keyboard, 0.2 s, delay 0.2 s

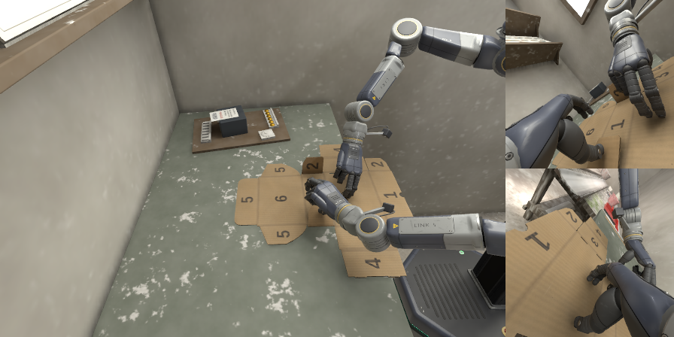R 240 707 733, -25 97 0, -10 -2 -99, 69, tips 15 5 124, 24 89 125, 6 89 125, -10 40 66, -21 39 60. L 133 674 647, -34 76 56, 34 65 -68, 59, tips 16 -11 124, 24 -84 126, 6 -84 125, -10 -40 66, -22 -39 60. Base. Camera 1575, -5 64 77, 100 9 0

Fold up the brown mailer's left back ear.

R> z2 L> z2 thumb 0 1 0
